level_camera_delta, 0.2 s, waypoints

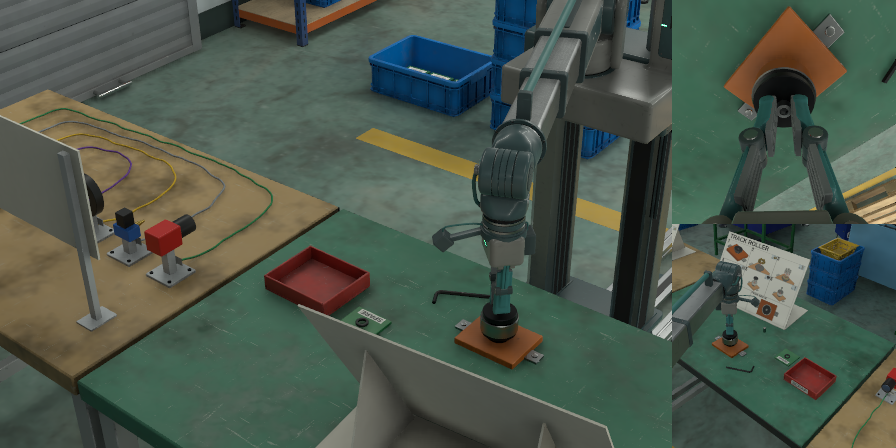R 214 993 1346, 0 100 0, -9 0 100, 12. Base. Camera 1077, -2 53 85, 100 4 0

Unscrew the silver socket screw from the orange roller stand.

R500500500499429500494 B500500500
